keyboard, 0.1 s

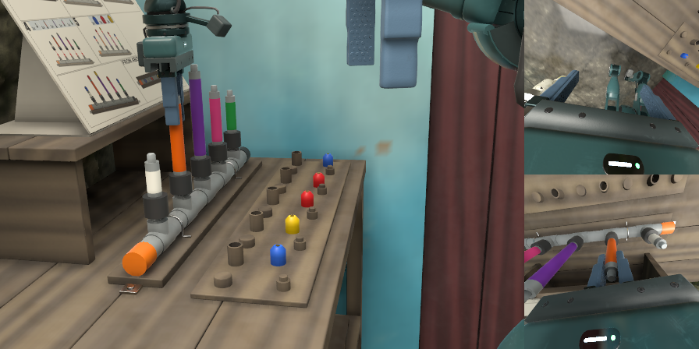R -141 171 886, 0 100 0, -11 0 -99, 19. L 77 43 407, 0 100 0, -2 0 100, 110. Base. Camera 365, -1 29 96, 100 4 0

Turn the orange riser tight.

R> e12 x19
